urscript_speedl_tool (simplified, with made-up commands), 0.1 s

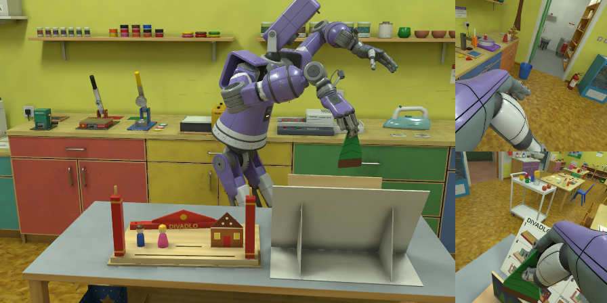R 392 341 1453, 36 93 9, 23 1 -97, 0, tips 16 40 124, 24 54 125, 7 54 126, -10 43 55. L 677 192 2057, 29 65 -70, -92 0 -38, 96, tips 15 12 123, 21 -106 124, 4 -106 125, -13 -107 122. Base. Camera 704, 0 27 96, 100 0 0

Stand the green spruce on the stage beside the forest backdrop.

right: speedl(in_tool([0.000, 0.000, 0.000, 0.00, 0.00, 0.00]), a=5)
right: rq_move(255)
right: set_thumb([0.000, 0.000, 0.000])
right: set_index([0.000, 0.000, 0.000])
right: set_middle([0.000, 0.000, 0.000])
right: set_ring([0.000, 0.000, 0.000])
left: speedl(in_tool([0.000, 0.000, 0.000, 0.00, 0.00, 0.00]), a=5)
left: rq_move(0)
left: set_thumb([0.000, 0.000, 0.000])
left: set_index([0.000, 0.000, 0.000])
left: set_middle([0.000, 0.000, 0.000])
left: set_ring([0.000, 0.000, 0.000])
set_base([0.019, 0.047, 0.14])
